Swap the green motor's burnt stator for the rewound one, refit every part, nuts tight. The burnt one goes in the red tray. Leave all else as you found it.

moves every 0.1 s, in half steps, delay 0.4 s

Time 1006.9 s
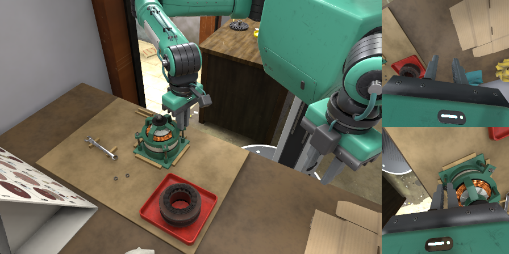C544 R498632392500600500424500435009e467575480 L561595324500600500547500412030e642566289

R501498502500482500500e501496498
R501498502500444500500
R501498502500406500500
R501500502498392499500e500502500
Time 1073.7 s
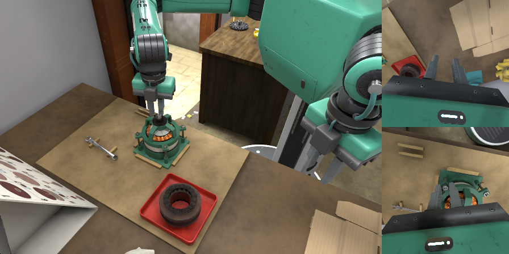C544 R478632403500600500600500504017e466578496 L561595324500600500547500412030e643566289

R501498502500388500500
R501500504501386498500e499500502
R501498504501388498500
R501498502498388499500
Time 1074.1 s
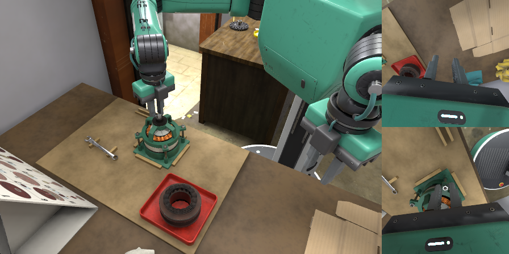C544 R477632403500600500570500571017e466577496 L561595324500600500547500412030e643565289

R502500501498388499500e499500498
R499498502500388500500
R499496502500396500483
R501498502500432500500
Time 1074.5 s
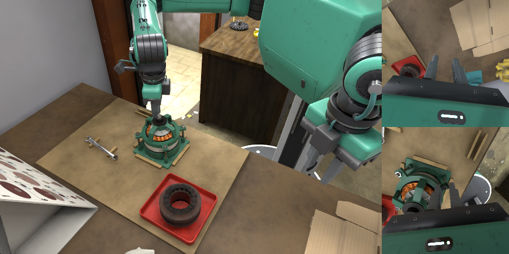C544 R478632404500600500492500600017e466577496 L561595324500600500547500412030e643565289

R501498502498480499500
R501498502500542500500
R501498502500590500500e499494498
R501500502499610502500
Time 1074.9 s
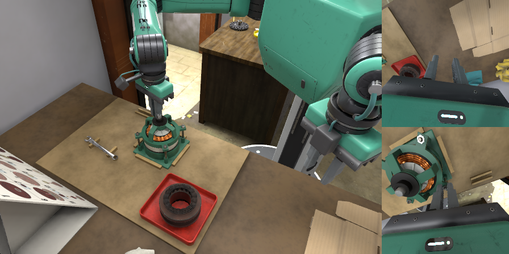C544 R477632403500600500421500562009e466577496 L561595324500600500547500412030e643565289

R501500502499614502500
R501500504500612500500
R501500504500612500500e499498498
R501500502500614500500
